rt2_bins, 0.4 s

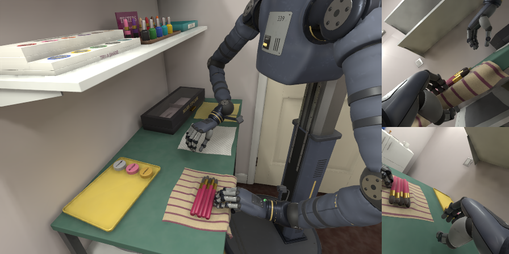R 370 -43 522, 43 26 -87, 74 45 50, 29, tips 15 24 125, 21 69 125, 4 69 125, -13 69 122, -27 71 109. L 327 184 446, 74 -35 -57, -52 25 -82, 45, tips 15 -17 124, 21 -77 125, 3 -77 125, -13 -78 121, -27 -79 110. Base. Camera 476 633 1021, -11 -86 -50, -99 16 -6

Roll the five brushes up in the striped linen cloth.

0 128 128 128 128 128 128 176 128 128 128 128 128 128 128 128 128 128 128 128 128 128 128 132 126 128 128 128 128 136 128 128 128 128 128 128 129 128 128 128 128 128 128 128 128 128 128 128
